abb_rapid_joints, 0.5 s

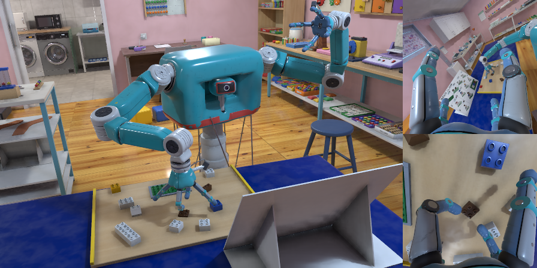R joints 45 67 -44 95 -103 88 -104, 471 -400 49, 0 2 -100, 73 -68 -1, 42, tips 0 -28 111, 96 0 109, 0 27 111, -97 0 108. L joints 53 54 10 117 -62 67 -87, 391 187 517, 19 -98 -7, -96 -21 21, 126, tips 0 73 123, 73 0 123, 0 -73 123, -73 0 123. Torso joints 355. Base. Camera 1319 -800 658, -81 45 -37, 51 86 -6
T_ROB_R: MoveAbsJ [45.4,66.8,-43.7,94.8,-103.1,88.0,-104.3], vmax, fine, tool0;
T_ROB_R: g_MoveTo 41.5;
T_ROB_R: Set_thumb [0.0,-27.5,110.8];
T_ROB_R: Set_index [95.9,0.0,108.9];
T_ROB_R: Set_middle [0.0,27.4,111.2];
T_ROB_R: Set_ring [-96.5,0.0,108.2];
T_ROB_L: MoveAbsJ [52.7,53.9,10.3,116.5,-62.5,66.8,-86.9], vmax, fine, tool0;
T_ROB_L: g_MoveTo 126.1;
T_ROB_L: Set_thumb [0.0,72.7,123.1];
T_ROB_L: Set_index [72.8,0.0,123.1];
T_ROB_L: Set_middle [0.0,-72.8,123.1];
T_ROB_L: Set_ring [-72.8,0.0,123.1];
Set_torso [354.7];
Set_base [0.0,0.0,0.0];

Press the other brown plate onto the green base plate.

T_ROB_R: MoveAbsJ [46.1,65.9,-44.2,92.5,-103.4,87.7,-107.2], vmax, fine, tool0;
T_ROB_R: Set_thumb [0.0,-26.9,110.8];
T_ROB_R: Set_index [95.4,0.0,109.3];
T_ROB_R: Set_middle [0.0,27.8,111.0];
T_ROB_R: Set_ring [-95.8,0.0,107.9];
